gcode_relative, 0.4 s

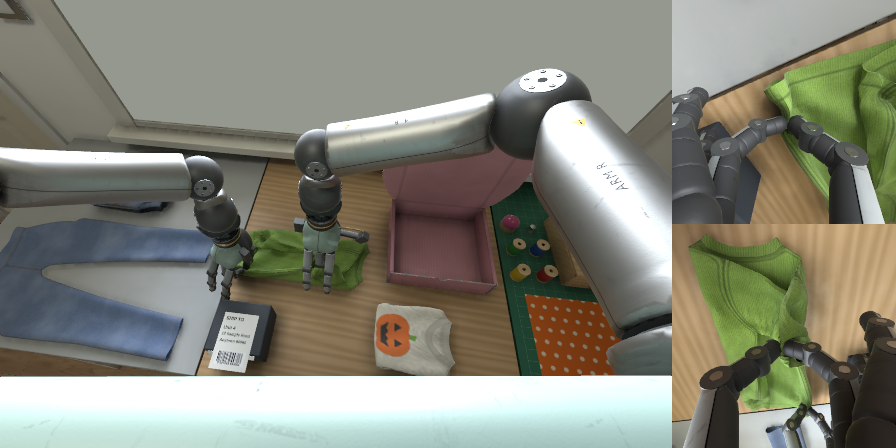R 446 29 104, -5 1 -100, -98 17 5, 0, tips 0 -11 143, 23 78 145, 0 6 143, -23 78 145. L 442 236 44, -5 4 -100, 81 -58 -6, 0, tips 0 12 144, 23 -77 145, 0 -5 143, -23 -77 146. Base. Head 0 57. Camera 125 2 748, 54 0 -84, 0 -100 0

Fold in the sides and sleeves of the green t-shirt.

T1 G91 G1 X19.4 Y-4.4 Z-11.6 A0.0 B0.0 C0.0 S0.0
T2 G91 G1 X13.0 Y-1.1 Z-0.5 A0.3 B0.1 C8.2 S0.0
T2 M100 (thumb) 0.0 -1.2 0.2
T2 M100 (middle) 0.0 2.3 -0.5
T2 M100 (ring) 0.0 -1.0 0.2
